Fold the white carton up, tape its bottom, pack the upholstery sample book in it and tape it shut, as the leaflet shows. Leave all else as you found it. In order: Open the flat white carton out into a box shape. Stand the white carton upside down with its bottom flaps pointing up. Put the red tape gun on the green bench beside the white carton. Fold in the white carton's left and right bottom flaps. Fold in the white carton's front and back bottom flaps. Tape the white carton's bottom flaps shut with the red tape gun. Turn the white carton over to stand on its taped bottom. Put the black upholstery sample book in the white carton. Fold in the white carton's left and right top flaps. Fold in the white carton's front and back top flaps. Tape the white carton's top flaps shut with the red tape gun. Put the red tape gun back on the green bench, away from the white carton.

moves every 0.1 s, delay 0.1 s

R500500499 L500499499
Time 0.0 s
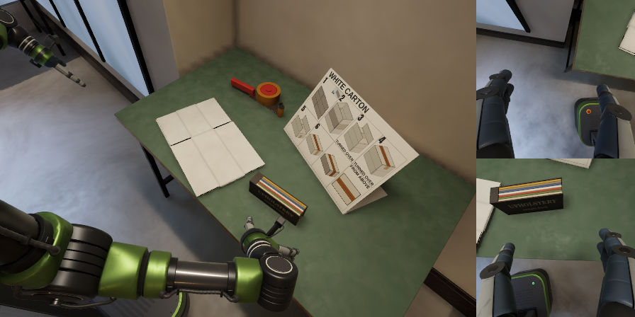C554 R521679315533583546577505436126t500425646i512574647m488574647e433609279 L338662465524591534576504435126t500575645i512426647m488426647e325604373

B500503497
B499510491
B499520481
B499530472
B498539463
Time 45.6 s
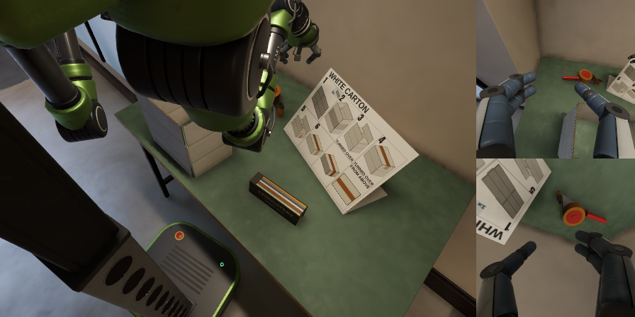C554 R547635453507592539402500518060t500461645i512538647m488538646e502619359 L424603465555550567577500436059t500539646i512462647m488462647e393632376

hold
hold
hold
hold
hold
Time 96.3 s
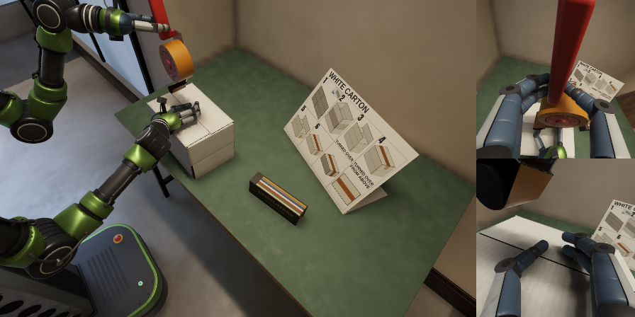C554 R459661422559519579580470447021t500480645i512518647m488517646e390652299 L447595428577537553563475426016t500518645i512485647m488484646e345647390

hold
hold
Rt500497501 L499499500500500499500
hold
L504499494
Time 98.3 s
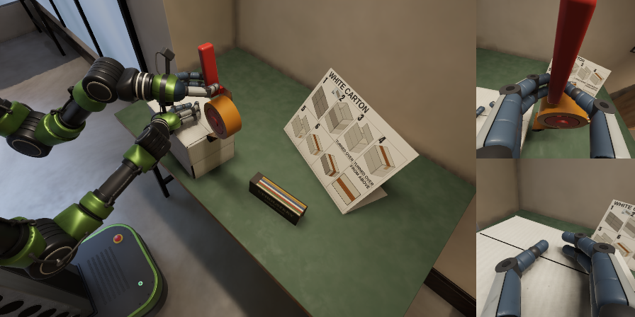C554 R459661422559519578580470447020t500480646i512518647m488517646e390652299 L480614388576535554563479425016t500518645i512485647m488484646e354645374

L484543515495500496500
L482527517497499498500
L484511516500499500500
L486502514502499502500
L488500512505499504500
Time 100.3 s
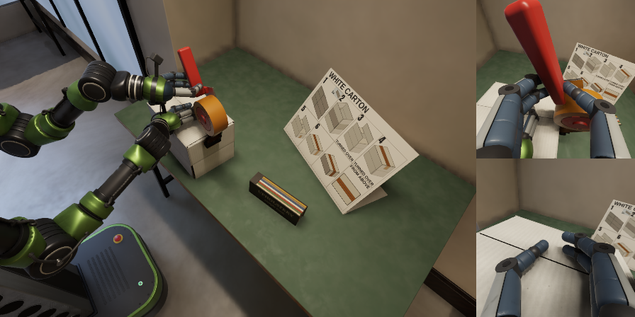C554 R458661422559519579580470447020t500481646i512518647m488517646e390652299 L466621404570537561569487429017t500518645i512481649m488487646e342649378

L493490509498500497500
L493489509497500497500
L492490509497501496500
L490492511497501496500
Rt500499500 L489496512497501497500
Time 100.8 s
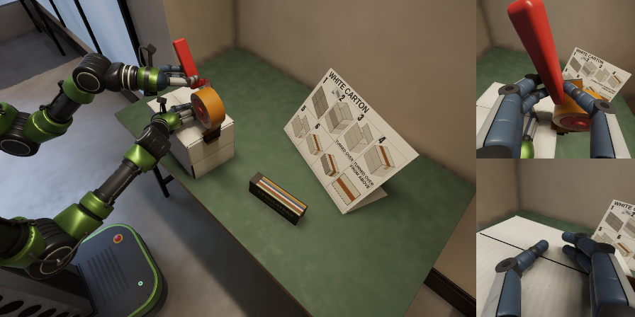C554 R458661422559519579580470447020t500481646i512518647m488517646e390652299 L464617407573536557567477429017t500518645i512481649m488487646e340649379

L488498514498500498500
Rt500499500 L488500513498500499500
L488502513499500499500
L489503512499500499500
Rt500499501 L489503513
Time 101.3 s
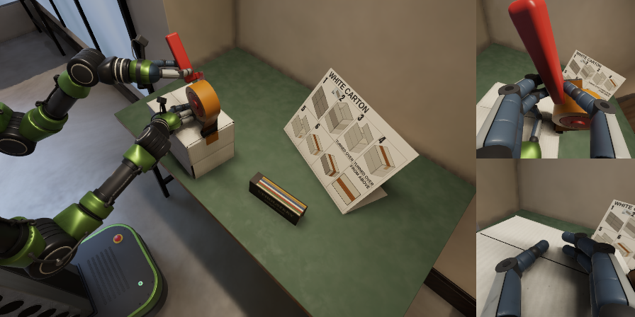C554 R458661422559519579580470448020t500481645i512518647m488517646e390652299 L459617413575536555565471430017t500519645i512482648m488487646e335650380

L491502511499500500500
L494502507
Rt500499500
hold
hold
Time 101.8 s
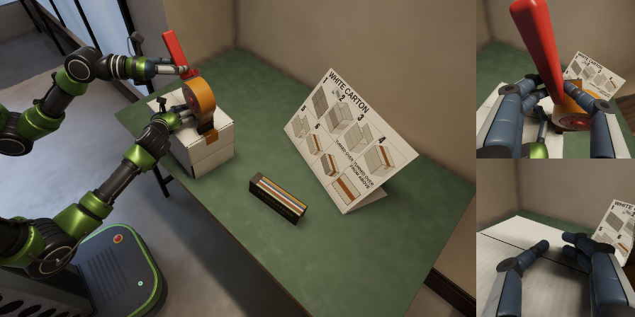C554 R458661422559519579580470448019t500482646i512518647m488517646e390652299 L457617415576536555565469431017t500519645i512482648m488487646e334651381

R502498497499506499500t500498500 Lt500479492i500527487m500514494
R503491493499510499500
R498488482500510499500
R491488472500507498500
R484493463t500501500
R481497460
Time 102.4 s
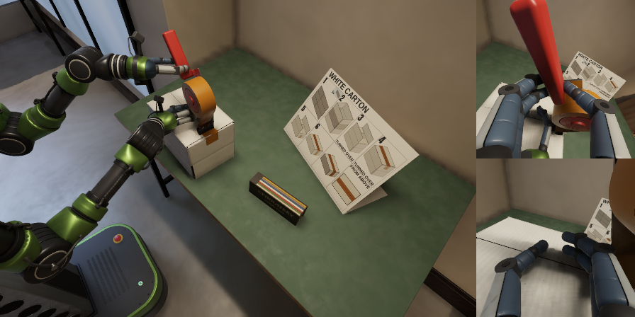C554 R457658415567519572574469440021t500480646i512518647m488517646e385652291 L457617416576536555565469431017t500519645i512482648m488487646e334651381

R483501462
R486506468
R492513478
R497518487 L499502501
R499514494 L495503506500500500500i500527486m500513494
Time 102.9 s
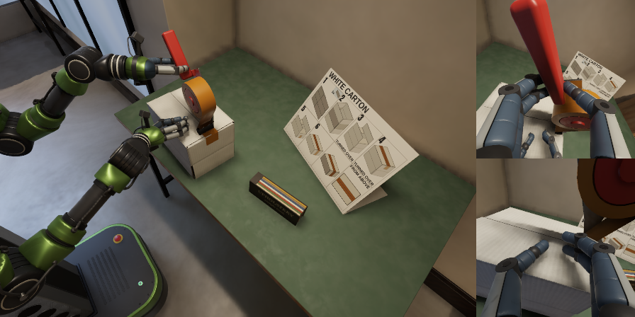C554 R452660401567519571573469439020t500481646i512518647m488517646e377652280 L457617415576536555565469431017t500519645i512482648m488487646e334651381

L490504511
L487504515499500499500
R500508498499500500500 L487505516499500499500
L487505517499500499500
L486504517499500499500
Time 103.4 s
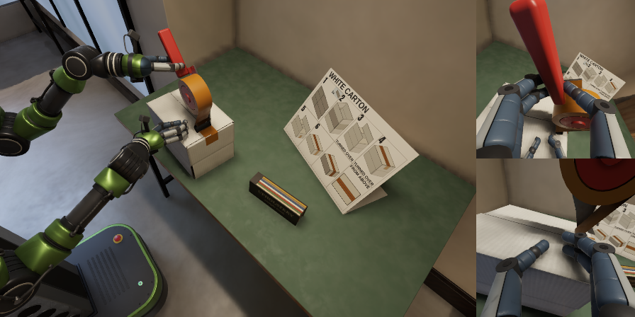C554 R451661401568518571573470438019t500481646i512518647m488517646e377652280 L452618420577535554564465431017t500519645i512482648m488487645e329651381

L486504517
L485504518500500500500
L486504518500500500500
L486504518500500500500
L486504517500500500500t500480492i500528486m500512495
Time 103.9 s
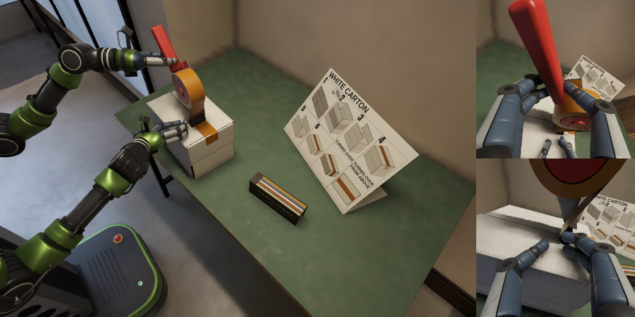C554 R451661401568519571573471438019t500481646i512518647m488517646e377652280 L446619428578535552563462432017t500519645i512482648m488487645e325652380

L485504517500499500500
Rt500499500 L485503518500499500500
L486503518
L486503518500500500500
L486504517
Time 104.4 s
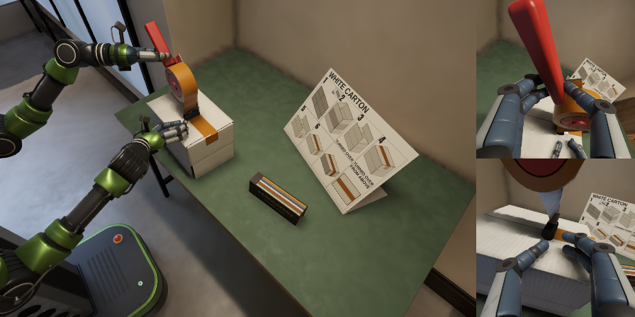C554 R451661401568519571573471438020t500481645i512518647m488517646e377652280 L439620436578535552563459434017t500519645i512482648m488487645e322652380

L485504518500500500500
L485504518500500500500
L486504518500500500500i500529485
L486504518500500500500
L486504518500499500500
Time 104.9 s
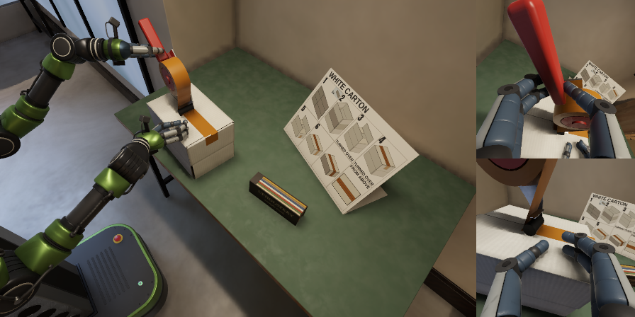C554 R452661401568519571573471438020t500481645i512518647m488517646e377652280 L433621443579534551561456434017t500519645i512481648m488487645e320652379

L486504517500499500500
L486504517500500500500
L486504518500500500500
L485504518500500501500
L486504518500500500500
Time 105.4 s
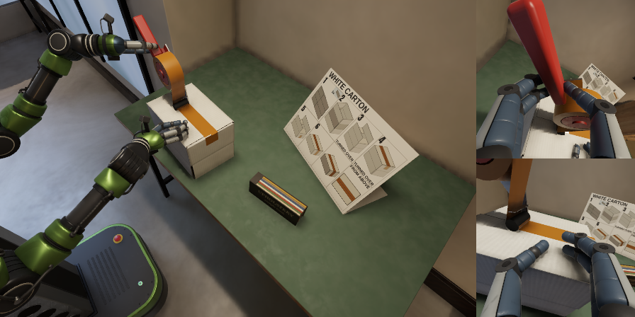C554 R452661401568519571573471438020t500481645i512518647m488517646e377652280 L426623451580534550560452436017t500519645i512482648m488487645e319652379

L486504517500500500500
L486504517500499500500
L487504516500499500500
L488504515i500529484m500511496
L489504514500500500500
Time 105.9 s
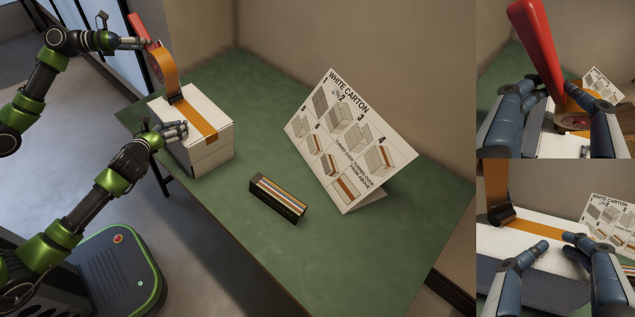C554 R452661401568519571573471438020t500481645i512518647m488517646e377652280 L421624458580534550560450438018t500519645i512482648m488487645e319652380

L489503513
L490503513500500500500
L491502512
L491503512500500500500
L491503512
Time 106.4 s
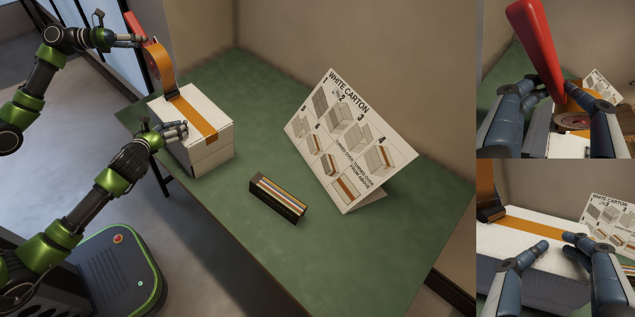C554 R451661401568519571573471438020t500481645i512518647m488517646e377652280 L415625464581533548558447439018t500519645i512481648m488488646e319652381

L492502510500500500500
L495501506
L497501504
Rt500499501 L498501502500500500500
L498501503496500496500
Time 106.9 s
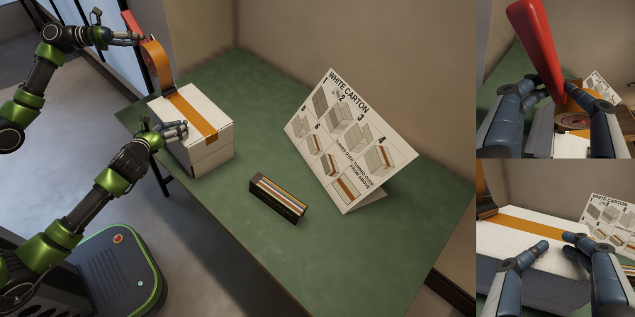C554 R451661401568519571573471438020t500481645i512518647m488517646e377652280 L412626468582533548557444440018t500519645i512482647m488488646e319652382

L497501503492501491500
L497501504489502488500
Rt500499500 L496501504487502486500
L496501505487502486500
L495501507486501486500
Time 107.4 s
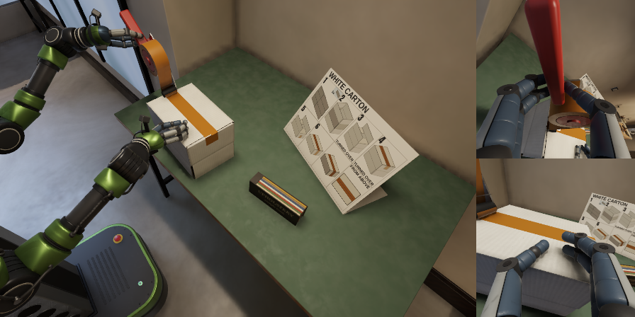C554 R451661401568519571573471438019t500481646i512518647m488517646e377652280 L411627470587527541546428449016t500520646i512485645m488487646e319652382

L492503510487501487500t500478491i500524488m500510496
Rt500498500 L488505514487501487500
L485507517487501487500
L485508518487500487500i500521490m500512496
L485512517488500489500
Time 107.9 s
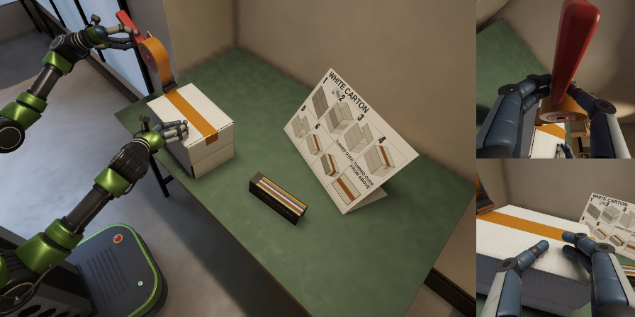C554 R452661401568519571573471438019t500481645i512518647m488517646e377652280 L406629475592516535529412464016t500520646i512488644m488485646e319652384

L486516515489500490500i500519491m500515494
L487520514490500491500
L488522514490500491500
Rt500498501 L488523514491499492500
L489522513491500493500
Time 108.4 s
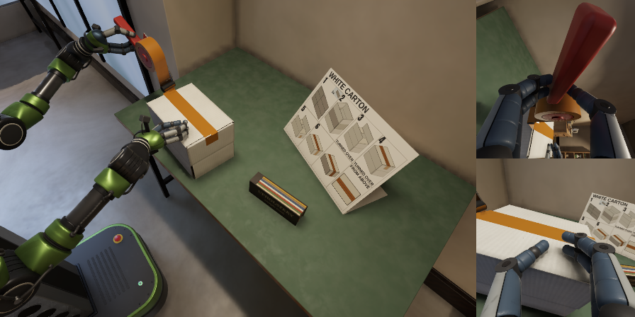C554 R452661401568519571573471438019t500481645i512518647m488517646e377652280 L401636482594509533518404477016t500520646i512488644m488485645e319652385

L492515508494500495500
Lt500477491i500518492
L500501500
L501499499499499499500
hold
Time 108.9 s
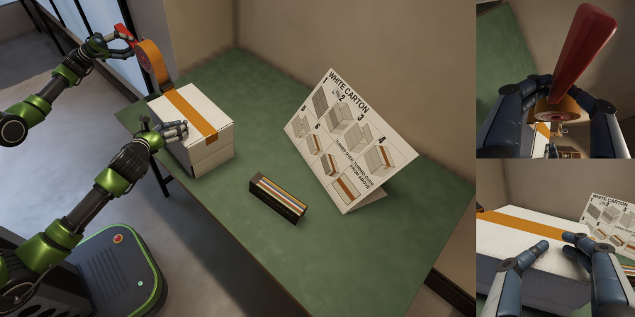C554 R451661401568519571573471438019t500481646i512518647m488517646e377652280 L398642485594506532512402484016t500520646i512488644m488485646e319652387

hold
L502508498496506497500
L504518497494511495500
L507520494493512495500t500477490i500517493m500516494
L508514491495508496500
